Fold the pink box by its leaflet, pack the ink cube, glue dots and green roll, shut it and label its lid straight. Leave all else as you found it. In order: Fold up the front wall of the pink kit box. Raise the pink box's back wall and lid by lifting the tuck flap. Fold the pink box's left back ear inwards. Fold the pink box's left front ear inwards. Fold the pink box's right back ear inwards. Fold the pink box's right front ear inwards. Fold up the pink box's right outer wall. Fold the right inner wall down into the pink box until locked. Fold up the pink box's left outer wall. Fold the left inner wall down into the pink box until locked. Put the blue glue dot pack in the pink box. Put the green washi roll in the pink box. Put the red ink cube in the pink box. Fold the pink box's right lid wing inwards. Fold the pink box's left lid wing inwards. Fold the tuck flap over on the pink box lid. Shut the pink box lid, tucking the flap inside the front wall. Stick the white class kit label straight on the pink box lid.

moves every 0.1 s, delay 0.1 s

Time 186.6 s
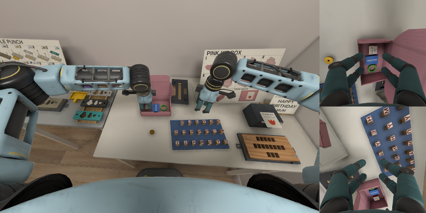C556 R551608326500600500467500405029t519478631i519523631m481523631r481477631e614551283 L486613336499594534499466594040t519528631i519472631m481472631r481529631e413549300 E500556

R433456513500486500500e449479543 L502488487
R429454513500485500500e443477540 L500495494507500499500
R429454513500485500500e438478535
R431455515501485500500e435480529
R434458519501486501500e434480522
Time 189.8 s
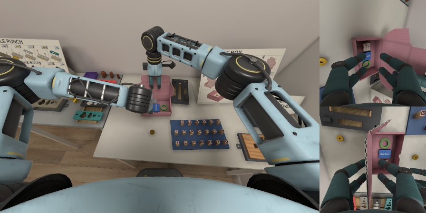C556 R497604357500600499501499400024t519480631i519520631m481519631r481480631e554549307 L487608331499582557498443582029t519523631i519478631m481478631r481523631e413547300 E500556

Lm500499500
hold
Rt500506500i500494500m500495501r500504501
Rm500495501
Rt500506500i500494500m500495500r500504500
Rt500506500i500494500m500494500r500506500
Rt500506500i500494500m500493500r500506500
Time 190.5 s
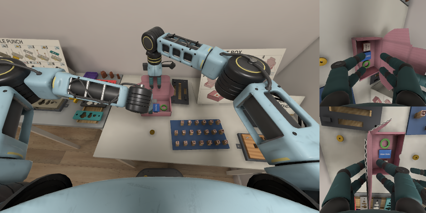C556 R497604358500600499501499400013t519486631i519514631m481515632r481483631e554549307 L487608331499582557498443582031t519524631i519477631m481476631r481524631e413547300 E500556

Rt500506500i500494500m500494500
Rt500506500i500494500m500494500r500506500
Rt500505500i500495500m500494500r500506500
R501500499t500501500i500499500r500506500 L516500501503500500500
Rt500507497i500490496m500491496r500508497 L543501506507501500500
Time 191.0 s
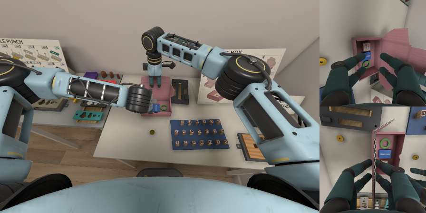C556 R497604358500600499501499400000t519493632i519508632m481508632r481491631e554549307 L487608331499582557498443582031t519524631i519477631m481476631r481524631e413547300 E500556

Rt500518490i500474484m500475484r500523486 L568502510511501501500
R502501499t500527482i500462471m500463471r500535473 L583502513514501501500
Rt500529480i500460466m500461466r500538468 L587502513515501500500
Rm500462467 L586501514515501499500
Rt500527481r500537469 L574500521514501499500
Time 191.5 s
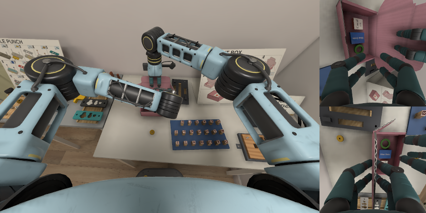C556 R497604358500600499501499400000t519495631i519506631m481505631r481494631e554549307 L512609336498573568500432573031t519524631i519477631m481476631r481524631e440550307 E500556

L556498532512501499500
L530501537509501499500
L503507533
L484511519e487502503
Re499498501 L476509501e479498505
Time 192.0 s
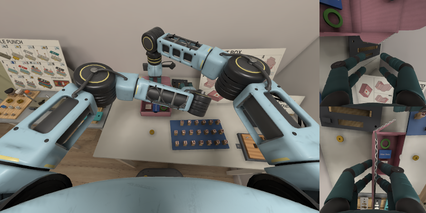C556 R497604358500600499501499400000t519495630i519506631m481505631r481494631e554549307 L533610349499562578500422562031t519524631i519477631m481476631r481524631e460554305 E500556

L475505489
L475501484
L474500489
L473500497
L474500506
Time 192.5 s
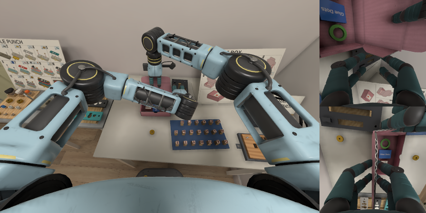C556 R497604358500600499501499400000t519495630i519506631m481505631r481494631e554549307 L523612347500562579500421562031t519524631i519477631m481476631r481524631e451553306 E500556

L478500513
L484500514
hold
L497499504
hold
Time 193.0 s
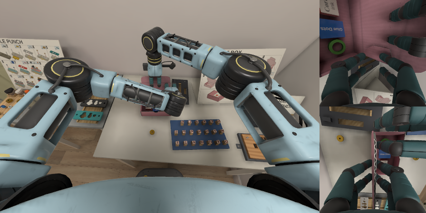C556 R497604358500600499501499400000t519494631i519505631m481505631r481494631e554549307 L515612351500562579500421562028t519521630i519477631m481476631r481524631e444552307 E500556

Lt500505501
hold
L504498494t500507501
L513495483
L515489473499500500500t500507502
L508481468496500500500t500504501
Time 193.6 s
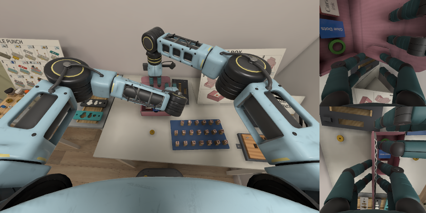C556 R497604358500600499502499400000t519495630i519506631m481505631r481494631e554549307 L516612349500562579500421562031t518524631i519477631m481476631r481524631e445552307 E500556

L486477471492500500500t500501501
L459479478487501499500t500497500
L436485486483501497500t500496499
L422491493480501495500
L416494498479501494500
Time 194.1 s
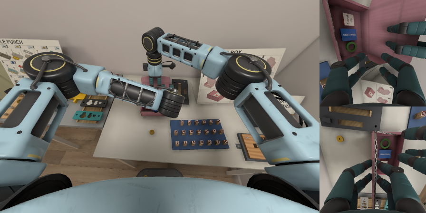C556 R497604358500600499501499400000t519495630i519506631m481505631r481494631e554549307 L508604339501571570499430571032t518525632i519477631m481476631r481524631e433547306 E500556

L415497500479501494500e408493455
L416497502480501493500
L419499505482501492500
L428501515488500490500
Rt500527483m500462467 L443505529498499487500
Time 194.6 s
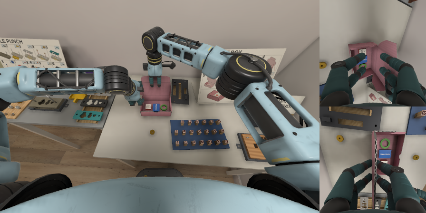C556 R497604358500600499501499400000t519495630i519506631m481505631r481494631e555549307 L473603338510588546495454589031t518523631i519477631m481476631r481524631e396545288 E500556

L465509540506498488500
L487511547511497492500
L508513540510497496500
L523515524507498499500
L526515503
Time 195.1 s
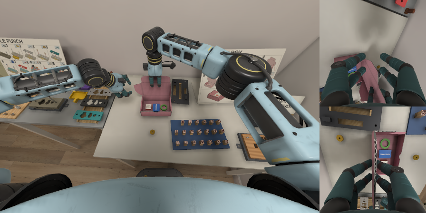C556 R497604358500600499501499400000t519495631i519506631m481505631r481494631e555549307 L459607354522584550487452587031t518524631i519477631m481476631r481524631e389550279 E500556

L519510486e507502508
L512505476
L510501472
L515501474r500499500
L522500480
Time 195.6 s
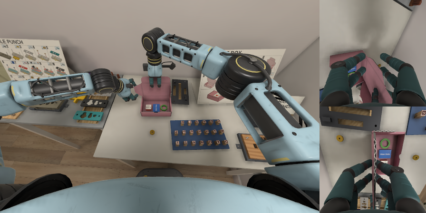C556 R497605357500600499501499400000t519494631i519505631m481505631r481494631e555549307 L466612350521582553486449585031t518523631i519477631m481476631r481526632e391552282 E500556

L527500488r500497499
L530499497r500497499
L527500505r500497499
L523499513
L516499514r500498500
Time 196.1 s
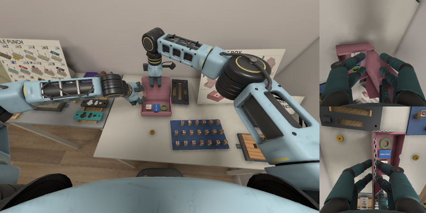C556 R497605358500600499501499400000t519494631i519506631m481505631r481494631e555549307 L476612346521582553486449585031t518523631i519477631m481476631r481523631e396553287 E500556

hold
Lr500501501
Lr500503501
Lr500504501
Lr500505501
L497498495r500506501
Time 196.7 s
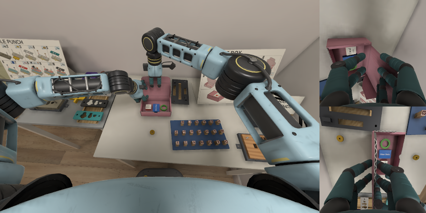C556 R497605358500600499501499400000t519495631i519506631m481505631r481494631e554549307 L480612350522582553486449585031t518523631i519477631m481476631r481519630e399553290 E500556

L490497485r500507502
L483493477r500507501
L478489473498501499500r500505501
L476492478492503498500
L476502487483505495500r500499500
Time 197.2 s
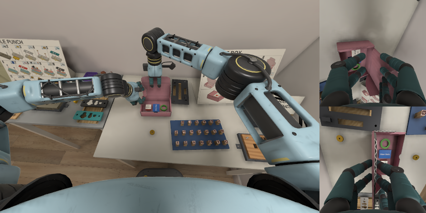C556 R497605358500600499501499400000t519495631i519506631m481505631r481494631e554549307 L475610344522582553486449585031t518523631i519477631m481476631r481526631e394552285 E500556

L476513495476508493500r500497500
L477519500472509491500r500497499
L482516501477508492500
L490509500486505494500
L497503499494502497500
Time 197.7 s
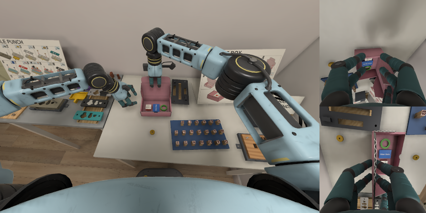C556 R497605358500600499501499400000t519495631i519506631m481505631r481494631e555549307 L465615341534591523492479597031t518523631i519477631m481476631r481524631e389552279 E500556

hold
hold
hold
Rt500521488i500468477m500469477r500530478 L508510502493503501500t500506500i500494500m500494500r500506500
Rt500507497i500488494m500488494r500511494 L514520505487505501500t500510500i500490500m500490500r500510500
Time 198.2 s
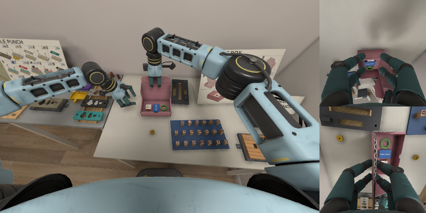C556 R497605358500600499501499400000t519494631i519506631m481505631r481494631e555549307 L464616341537591517493484599031t518524631i519476631m481476631r481524631e389553279 E500556

Rt500499500i500501500m500501500r500499500 L518527505486506500500e527510529
Rt500497500i500503500m500503500r500497500 L516526504490504500500e523509523
Rt500495500i500505500m500505500r500495500 L511522501495502500500e515507514
Rt500492500i500508500m500509500r500492500 L506517500498501500500
Ri500507500m500508500 L502514499
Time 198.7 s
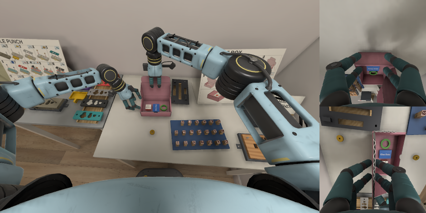C556 R497604357500600499501499400004t519490631i519510631m481509631r481489631e554549307 L470625342537593500499500600050t518533631i519467631m481467631r481533631e397556288 E500556

R501497498t500496500i500504500m500505500r500497500 L501511499
R501487499t500499500 L500509499
R500476500
R500467501 Lr500500501
R500466501 Lm500500501
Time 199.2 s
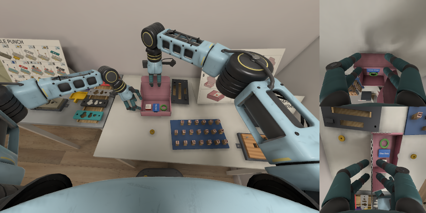C556 R497599358500600499501499400014t519485631i519515631m481515631r481485631e554547308 L470627343539592500500500600050t518533631i519467631m481466630r481533630e398557290 E500556

R500475501
hold
R501496500 Lr500501501
hold
Lm500501502
Lr500502502
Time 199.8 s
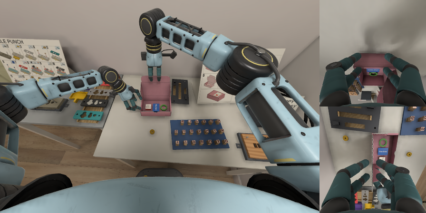C556 R497591358500600499501499400014t519485631i519515631m481515631r481485631e553543307 L470627343539592500500500600050t518533631i519467631m481466630r481533631e398557290 E500556

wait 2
R500501501
Lm500501501
Lr500503501
hold
R501500500
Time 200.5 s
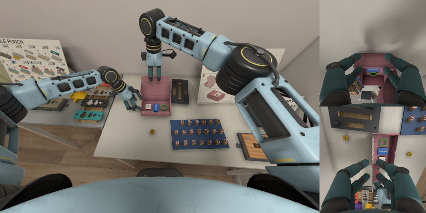C556 R497592358500600499501499400014t519485631i519515631m481515631r481485631e552543307 L470627343539592500500500600050t518533631i519467631m481466631r481533631e398557290 E500556

hold
Lr500503500
R501500500501500500500t500505500i500494500m500494500r500505500 Lm500502501
R501500499503500500500
R501500499506500500500t500505500i500494500r500505500 Lr500503500
R501500498509500500500t500505500i500494500m500494500r500505500e516494501
R501501496515500501500t500505500i500494500m500494500r500505500 Lr500503501
R501502492523501500500t500505500r500505500
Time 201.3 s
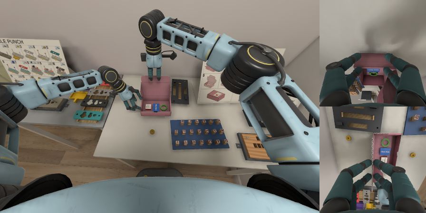C556 R497592358500600507501507400001t519491631i519508632m481508631r481491631e556543307 L470627343539592499500501600050t518533631i519467631m481467631r481533631e398557290 E500556

R502504490531500501500t500505497i500491495m500492496r500508496
R501506489535500501500t500516490i500475484m500477485r500524485 Lm500501501
R501508489536500501500t500525483i500463471m500464472r500536472 Lr500503501
R501509490536500500500t500527481i500462468m500463469r500539468
R501511491536500500500m500464470 L500509499
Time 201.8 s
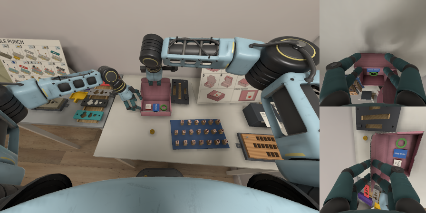C556 R497593355500586551500551414000t519493630i519505630m481505630r481493631e570539307 L470627343539592500500500600050t518533631i519467631m481467631r481534631e398557290 E500556

R501512493537500500500i500463470
R501514495537500501500t500526483m500465471
R501515496537500500500 Lm500500501
R501516498537500500500
R501516499537500500500
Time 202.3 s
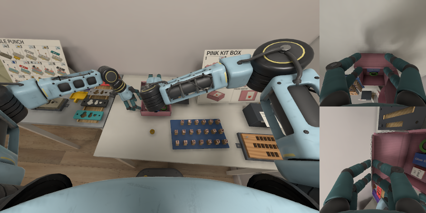C556 R497597353500547588500588453000t519494630i519505630m481504630r481493630e569541308 L470627343539592500500500600050t518533631i519467631m481467631r481534631e398557290 E500556

R501517500537500501500
R501517501538500501500 Lm500499501
R501513501532500501500e468527498
R501508501520500500500
R501500500501500500500
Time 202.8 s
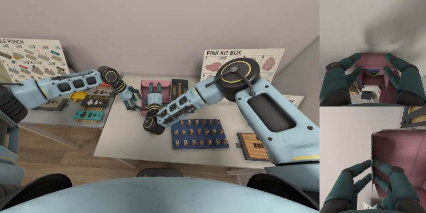C556 R497601353499498600500600502000t519494630i519505630m481505630r481494630e555552308 L470627343539592500500500600050t518533631i519467631m481467631r481534631e398557290 E500556

R501492499481501500500
R502486499466500500500
R502483499458500500500 Lm500499501
R502482499456499500500
R501483500456500500500
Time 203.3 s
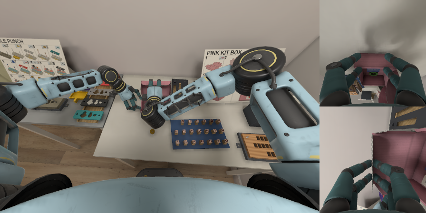C556 R497598352500532595500595468000t519494630i519505630m481505630r481494630e562545308 L470627343539592500500500600050t518533631i519467631m481467631r481534631e398557290 E500556

R501486501463499500500
R501491501477499501500 Lr500503500
R501495501
hold
hold
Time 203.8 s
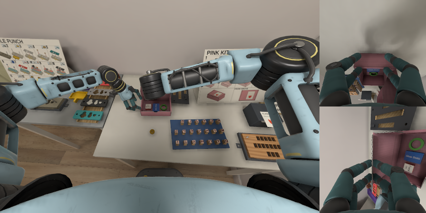C556 R497595351499566575500575434000t519494630i519505630m481505630r481494630e571539306 L470627343539592500500501600050t518533631i519467631m481466631r481533631e398557290 E500556

R501499500500500500500
Lr500503501
Rt500520488i500470478m500471479r500530478 Lm500499501
Rt500507497i500489495m500489495r500512495
Rt500499500i500501500m500501500r500499500
Rt500497500i500503500m500503500r500497500
Rt500495500i500504500m500504500r500495500
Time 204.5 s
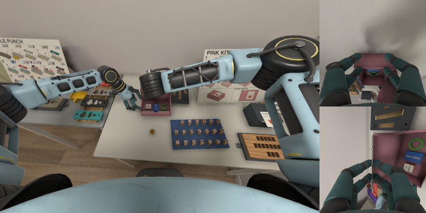C556 R497594352499566575500575434000t519492630i519507631m481507631r481492631e571539306 L470627343539592500500500600050t518533631i519467631m481467631r481534631e398557290 E500556

Rt500482500i500519499m500519499r500483499
Rt500483501i500519500m500518500r500483500
Rt500488501i500514500m500514500r500487500
Ri500505500r500495500
Ri500501500
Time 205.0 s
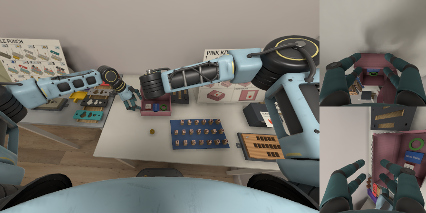C556 R497594352499566575500575434034t519475631i519525631m481525631r481475631e571539307 L470627343539592500500500600050t518533631i519467631m481467631r481534631e398557290 E500556

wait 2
R501491491500501500500
R501482484497502500500e500487498 Lm500498502r500503502
R500472496487502499500
R498470516475501500500
R496478535466500500500 Lr500503501
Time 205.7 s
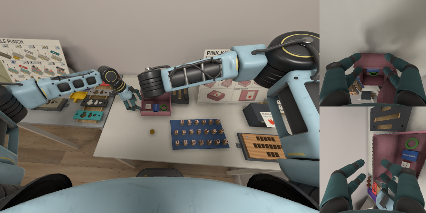C556 R497590348500569573500573431035t519474631i519525631m481526631r481475631e571536306 L470627343539592500500500600050t518533631i519467631m481467631r481533631e398557290 E500556

R495492542464500501500
R494512543467500501500
R495528540471500501500 Lm500498501
R496538530478500501500 Lr500503500
R499539516484500501500
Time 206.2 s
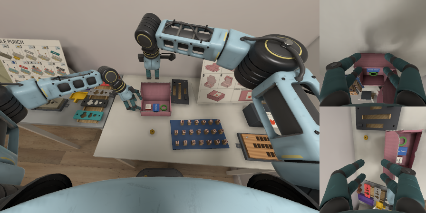C556 R495589364501595532499532405035t519474631i519525631m481526631r481475631e560540307 L470627343539592500500500600050t518533631i519467631m481466632r481533632e398557290 E500556

R500529495488500501500
R501518478489500500500 Lr500504500
R501511467489500500500 Lm500498500
R501511463487500500500
R501511464486500500500e508506501 Le502501502
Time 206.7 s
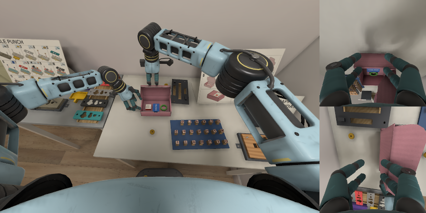C556 R494600361500599511499511401035t519474631i519525631m481525631r481475631e554547307 L470627343539592499500501600050t518533631i519467631m481467631r481534631e398557289 E500556

R500511465485500500500e506507500
R501509466487500500500e506506502 Lm500499501
R501510466490500500500m500501501e509507501 Lr500501501
R501512468e513508500 Lm500500502
R501514469500500500500e518505500
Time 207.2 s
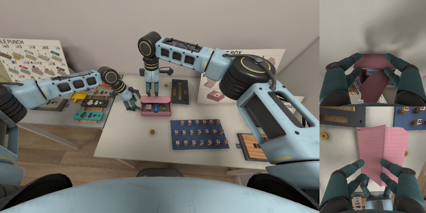C556 R494605346500600492499492400034t519474631i519525631m481525631r481475631e558550308 L470628343539592500500500600050t518533631i519467631m481465630r481535631e398557289 E500556

R501513474509500500500e521501500 Lr500500501
R501511479517500500500
R501509483521500500500 Lr500499501
R501508486523500500500
R501508488524499500500 Lm500500501
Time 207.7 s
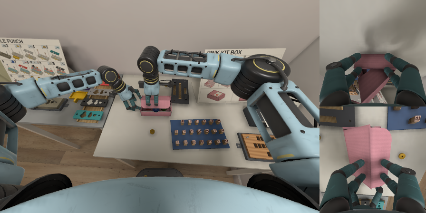C556 R494609335500600507499507400035t519474631i519525631m481525631r481475631e567549308 L470627343539592500500500600050t518533631i519467631m481466631r481535631e398556290 E500556

R501508491524499500500m500500499 Lr500498501
R501508497522500500500
R501508502518500500500 Lm500501501
R500508506 Lr500497500
R501509509504500500500
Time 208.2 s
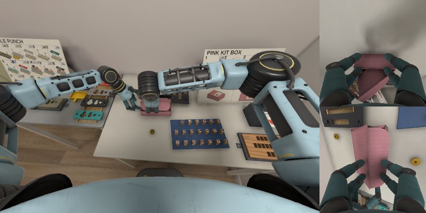C556 R494612333500592539499539408035t519474631i519526631m481525631r481475631e569547308 L470627343539592500500500600050t518533631i519467631m481466631r481535632e398556290 E500556

R501508511497500500500
R501508512493500500500
R501509509492500500500m500500501 Lr500496500
R501510505
R501512500 Lm500502501
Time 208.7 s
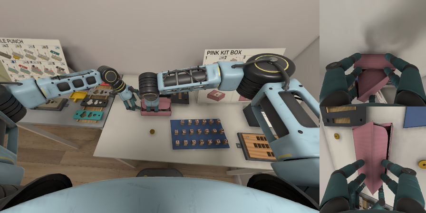C556 R494616337500593537499537407036t519474631i519526631m481526631r481475631e568549308 L470627343539592500500500600050t518533631i519467631m481466631r481535631e398557290 E500556

R501512496501500500500i500498500 Lr500495500
R501512494503500500500m500499500
R501510493504500501500m500498500
R501508495
Lr500494500
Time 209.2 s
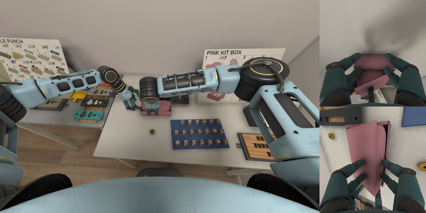C556 R494620336500593538499538407036t519474631i519526631m481526631r481475631e568551308 L470627343539592500500500600050t518533631i519467631m481466631r481535631e398556290 E500556

Lm500503501
Ri500498500r500501500
hold
Rt500502499m500498499 Lr500493500
Rr500501501 L501500500500500500500
Lm500504501
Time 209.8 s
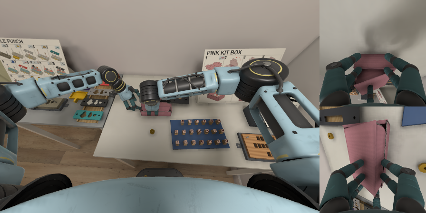C556 R494621335500592539499539408036t519474631i519526631m481526631r481474631e568552308 L470627343539592500500500600050t518533631i519467631m481466631r481535631e398556290 E500556

Rt500502500
Rr500501500
hold
L501499499500500500500m500504499r500500499
Lm500504499r500503499
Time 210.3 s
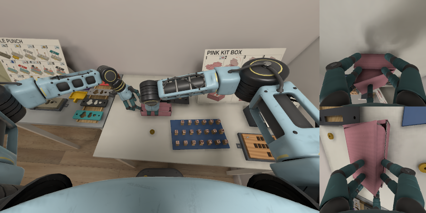C556 R494621335500592539499539408035t519475631i519526631m481526631r481474632e568552307 L470627343540592499500501600050t518533631i519467631m481466632r481529631e398557289 E500556

R501500499 Lr500504500
Ri500497499 Lm500500499r500504500
Lt500502500i500498500m500496500r500505500
R502501499494500499500
R503502500487500499500m500498500
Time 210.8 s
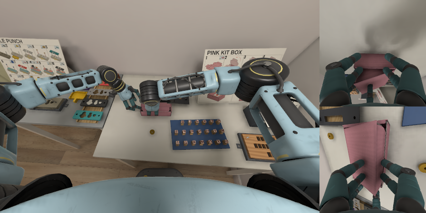C556 R494621334500592539499539408035t519475631i519525631m481525631r481474631e568552307 L470627343540592499500501600051t518534631i519466631m481468631r481533631e398556289 E500556

R503503500482500500500m500499500 L500495499501500503500m500498500
R504503500480500501500r500502499 L498490500501501504500
R504504500481500501500i500501500m500501500 L496481508501501505500
R505505500482500501500 L493474520500501507500
R506507501485499500500r500500499 L491469533500501510500
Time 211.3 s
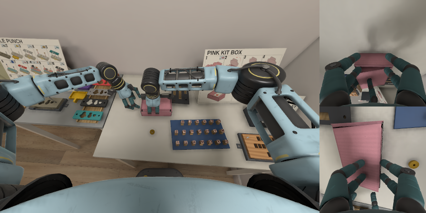C556 R495623334500599514499514401033t519475631i519524631m481525631r481476631e568554307 L469623344536593500500500600053t518535631i519465631m481465631r481535631e398555289 E500556

R506508501488500500500r500499500 L491470540500500512500
R505506501492500500500 L494478532501500510500
Rt500499501r500499501 L498487517
L500495505
hold
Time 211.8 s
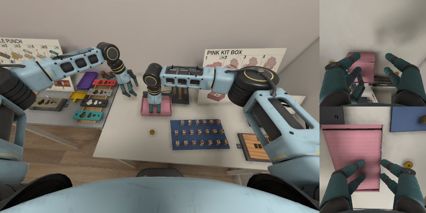C556 R497625334500600500499499400033t519476631i519525631m481525631r481475631e567557306 L465613356524597499501500600053t518535631i519465631m481465631r481535631e406550295 E500556

L500500499500500500500
hold
Rt500499500
Re501505499
Re501521497
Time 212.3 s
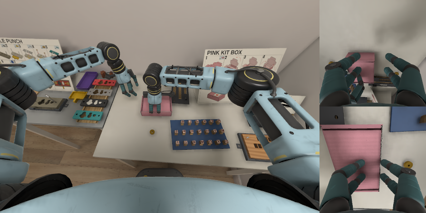C556 R497625334500600500499500400033t519475631i519525631m481525631r481475631e567557307 L465613357524597499501500600053t518535631i519465631m481465631r481535631e406550296 E500556

R500500499e500535494
Re498545490
Re495547487
R502494499t500497499i500502500m500502500r500498500e495535489 L496499498500498500500
R503477499e498512496 L486500497500495500500
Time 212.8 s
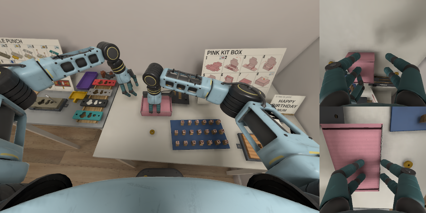C556 R496625334500600499500499400035t519474631i519525631m481525631r481475631e567570304 L465613356524597500501500600053t518535631i519465631m481465631r481535631e406550296 E500556

R512463499503500500500t500498500e499499502 L475499496500492500500e485496489
R531462499508498501500t500500501e533488500 L469499496500490500500
R553471499513498501500t500501500e558491492 L467499495500489500500
R571483498517497502500t500501500 L468499495500488500500
R580490498519497502500 L468499495500488501500
